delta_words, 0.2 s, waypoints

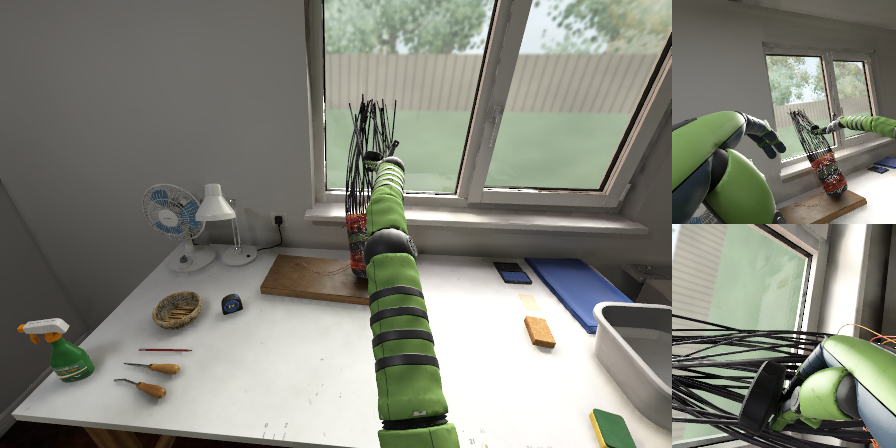R 119 347 1096, -58 4 82, 71 53 47, 0, tips 15 40 147, 14 55 143, 6 38 69. L -560 281 342, 64 68 35, -24 61 -75, 118, tips 15 27 141, 23 -110 144, 6 -110 144. Head -40 29. Camera 840, 0 49 87, 100 0 0

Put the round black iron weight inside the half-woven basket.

R left 1 down 5 away 4 tipnear 1 tipright 1t499521495i506466480m500499498 L left 1
